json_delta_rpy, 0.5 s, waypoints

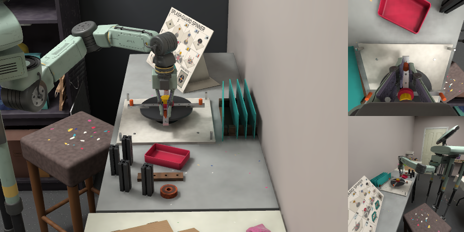R 666 -139 104, -1 0 -100, -87 50 1, 11. Base. Camera -73 -1501 908, 44 77 -47, 86 -50 -2

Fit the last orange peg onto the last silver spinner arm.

{"arm": {"position": {"x": 0.1, "y": 0.3, "z": -10.4}, "rotation": {"roll": 0.0, "pitch": -0.3, "yaw": 0.0}, "grip": 0.00}, "base": {"forward": 0.2, "left": -0.1, "turn_left": 0.0}}
